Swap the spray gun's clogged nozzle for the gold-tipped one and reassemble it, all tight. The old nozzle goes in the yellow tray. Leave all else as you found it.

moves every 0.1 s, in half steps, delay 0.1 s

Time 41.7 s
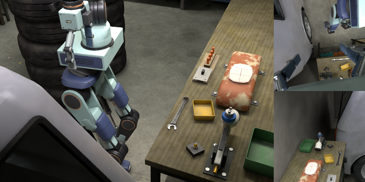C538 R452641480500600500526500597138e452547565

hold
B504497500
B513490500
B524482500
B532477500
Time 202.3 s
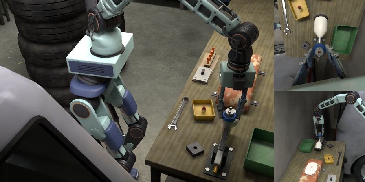C538 R574681450500600500596500472045e511577502

R500500500500610500500e515498516
R500500500500608500500
R499500499500610500500
R500500500499612499500
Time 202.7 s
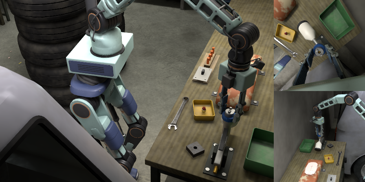C538 R574681450500600500544500410045e515577506

R500500500499610499500
R500500500500606500500
R500500500500590500500
R500500500499570499500
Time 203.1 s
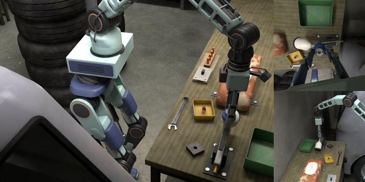C538 R574681450500600500466500406045e519578510

R500500500500538500500e500500503
R500500500500514500500
hold
hold
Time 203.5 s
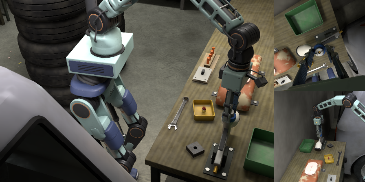C538 R574681450500600500444500417045e519578511

R500500500500500500512
hold
hold
hold
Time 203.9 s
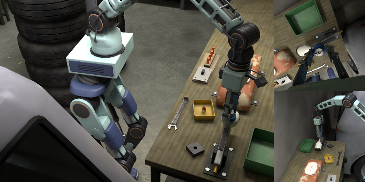C538 R574681450500600500444500417056e519578511

R500500500500496500500
R500500500500472500500
R500500500500444500500
R499500499500418500500
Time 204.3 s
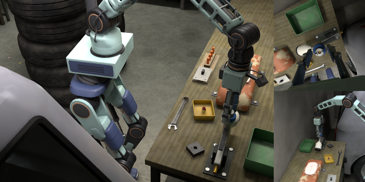C538 R574681450500600500457500410057e518577510

R500498500500400500500
R500498500500390500500
R500500500500390500500
R500502500500390500500
